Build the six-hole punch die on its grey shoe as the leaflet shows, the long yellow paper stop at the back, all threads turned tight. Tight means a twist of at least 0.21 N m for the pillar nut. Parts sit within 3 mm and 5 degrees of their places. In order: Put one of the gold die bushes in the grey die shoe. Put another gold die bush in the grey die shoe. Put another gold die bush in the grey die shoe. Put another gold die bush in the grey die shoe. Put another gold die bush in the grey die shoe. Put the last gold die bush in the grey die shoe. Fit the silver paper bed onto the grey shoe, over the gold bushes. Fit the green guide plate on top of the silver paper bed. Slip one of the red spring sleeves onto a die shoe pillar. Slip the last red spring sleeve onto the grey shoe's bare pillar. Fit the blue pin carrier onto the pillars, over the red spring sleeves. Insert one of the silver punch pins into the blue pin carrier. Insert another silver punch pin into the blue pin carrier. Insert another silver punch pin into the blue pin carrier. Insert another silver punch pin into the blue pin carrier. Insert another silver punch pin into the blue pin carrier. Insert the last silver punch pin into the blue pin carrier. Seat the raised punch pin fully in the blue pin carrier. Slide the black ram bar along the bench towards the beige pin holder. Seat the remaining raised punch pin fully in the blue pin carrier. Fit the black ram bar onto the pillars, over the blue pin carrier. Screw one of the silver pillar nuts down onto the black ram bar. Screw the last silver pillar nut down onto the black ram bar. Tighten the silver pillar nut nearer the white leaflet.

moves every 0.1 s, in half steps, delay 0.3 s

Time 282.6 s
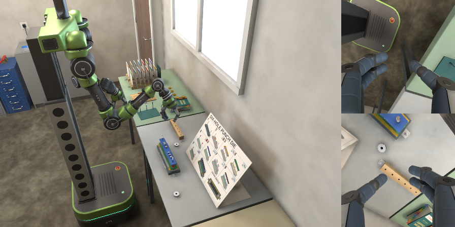C536 R495742575500600500410501543038t500472645i512527646m488527646e409730562 L404765637500600500581500558038t500528646i512473647m488473647e328727684

R497554499e501556502 L500554500e499556498
R497554499e500556500 L500554500e500556500
R497554499e500556500 L497554499e500556500
R497554499e500556500 L497554499e500556500
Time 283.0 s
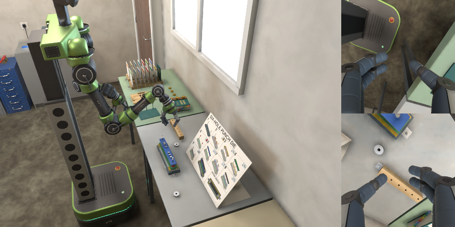C536 R495751575500600500410500543038t500472645i512527646m488527646e408739562 L404774637500600500581500558038t500528646i512473647m488473647e328736684

R500554500e503556501 L497554499e500556500
R500548500e504556502 L497550499e502556499
R500538500e508552502 L499540498e502556496
R497524499e507536503 L500524500e502538496
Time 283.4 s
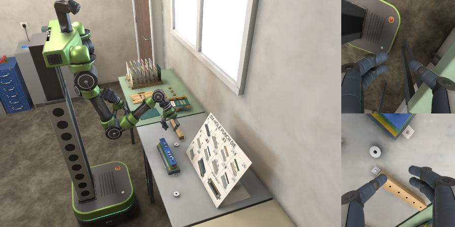C536 R495760575500600500410500543038t500472645i512527646m488527646e408748562 L404783637500600500581500558038t500528646i512473647m488473647e328745684

hold
hold
L497502499
hold
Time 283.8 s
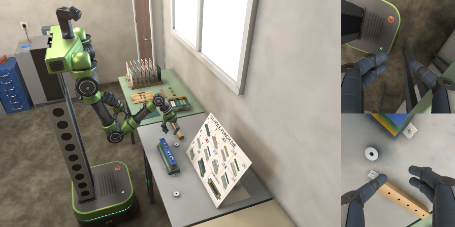C536 R495766575500600500410500543038t500472645i512527646m488527646e409757563 L404789637500600500581500558038t500528646i512473647m488473647e328754684

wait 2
R512488500
R526476500501500502500
R557470500502500503500
R583472500503502505500
